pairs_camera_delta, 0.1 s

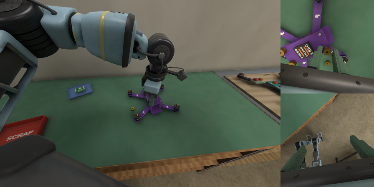R 394 110 132, 0 72 69, 95 22 -24, 110. L 52 30 401, 0 73 69, -35 64 -68, 25. Base. Head 19 44. Camera 377, 0 -72 -69

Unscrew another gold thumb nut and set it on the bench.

R: position x=+0 y=+0 z=+0 | L: position x=+0 y=+0 z=+1 rotation rx=-0.1 ry=+16.3 rz=+15.2 | base forward=+0 left=+0 turn_left=+0.0
